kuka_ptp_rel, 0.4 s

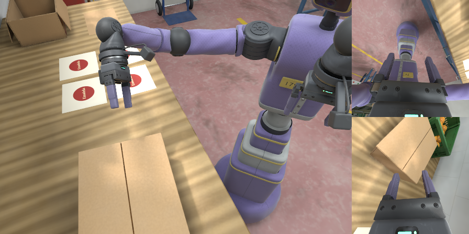R joints 83 71 -35 55 101 -90 67, 422 -414 242, 64 44 -63, 71 -3 70, 49. L joints 119 10 -72 79 111 -115 78, 327 -11 280, 0 0 -100, 0 -100 0, 68. Torso joints 351. Camera 711 -131 645, -57 -27 -77, -40 91 -2

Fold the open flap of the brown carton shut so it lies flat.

R: PTP_REL {A1 4.01, A2 -0.60, A3 -0.08, A4 -2.75, A5 -2.12, A6 -3.73, A7 -0.77}
R: GRIP(68.0)
L: PTP_REL {A1 -0.02, A2 0.00, A3 -0.01, A4 -0.07, A5 -0.03, A6 -0.01, A7 -0.07}
